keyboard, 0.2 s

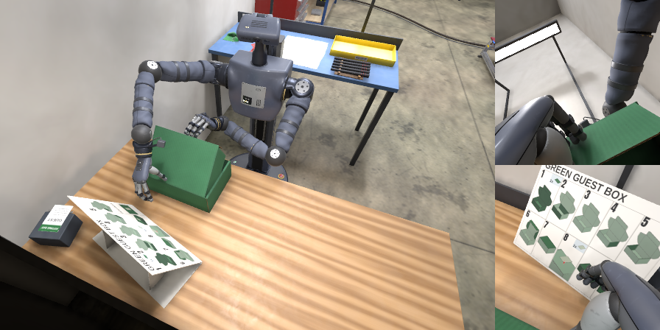R -344 823 566, 34 94 -9, -37 5 -93, 89, tips 15 -5 125, 21 100 126, 4 99 125, -13 100 121, -28 98 106. L -237 709 774, -60 12 -79, 5 99 12, 53, tips 6 18 120, 19 -49 125, 4 -51 125, -14 -52 123, -29 -49 109. Base. Camera 962, 2 76 65, 100 -2 0

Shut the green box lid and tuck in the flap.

R> z6 thumb -1 -1 -1 L> f3 w2 i4 q1 l2 x1
